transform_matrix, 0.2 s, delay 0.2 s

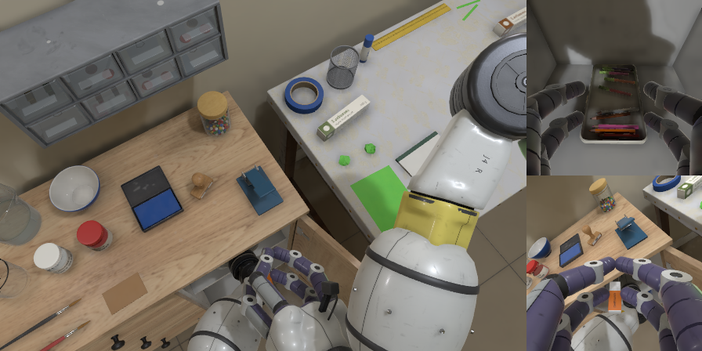R 601 8 907, 82 -15 -56, -43 -79 -42, 0, tips 29 -9 234, 29 13 234, -29 23 235, -29 -21 235. L 916 1 481, 86 -11 -50, -12 -99 0, 96, tips 29 61 234, 29 -61 234, -29 -67 234, -29 67 234. Camera 485 95 1714, 32 -23 -92, -62 -78 -2
right matrix: 0.382 -0.435 0.816 0.601 -0.590 -0.794 -0.147 0.008 0.712 -0.425 -0.559 0.907; gripper: 0.000; thumb: 0.029 -0.009 0.234; index: 0.029 0.013 0.234; middle: -0.029 0.023 0.235; ring: -0.029 -0.021 0.235
left matrix: 0.497 -0.124 0.859 0.916 -0.062 -0.992 -0.107 0.001 0.866 0.000 -0.501 0.481; gripper: 0.096; thumb: 0.029 0.061 0.234; index: 0.029 -0.061 0.234; middle: -0.029 -0.067 0.234; ring: -0.029 0.067 0.234

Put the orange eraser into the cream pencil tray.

right matrix: 0.382 -0.434 0.816 0.601 -0.590 -0.794 -0.146 0.008 0.711 -0.426 -0.559 0.907; thumb: 0.029 -0.007 0.233; index: 0.029 0.011 0.233; middle: -0.029 0.018 0.233; ring: -0.029 -0.016 0.233
left matrix: 0.495 -0.125 0.860 0.919 -0.063 -0.992 -0.108 0.000 0.867 -0.001 -0.499 0.481; middle: -0.029 -0.015 0.223; ring: -0.029 0.015 0.223
